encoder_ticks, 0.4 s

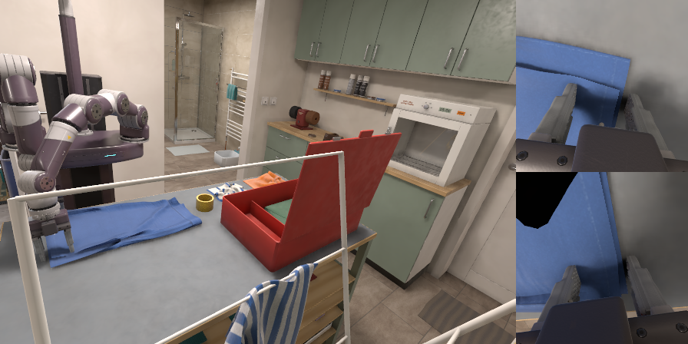R joints -6 2 71 103 48 5 -41, 283 -153 855, 1 6 -100, -2 -100 -6, 57. L joints -43 62 16 58 -14 41 53, 475 -150 857, 16 6 -99, 1 -100 -6, 59. Torso joints 750. Base. Camera 1308 -130 1462, -69 61 -38, 61 78 13
1980,2071,2853,3222,2592,2100,1583,57,1559,2755,2227,2706,1891,2513,2656,59,750,0,0,2048

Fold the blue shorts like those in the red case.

1977,2041,2893,3196,2604,2117,1575,44,1559,2756,2230,2707,1874,2518,2673,43,750,0,0,2048
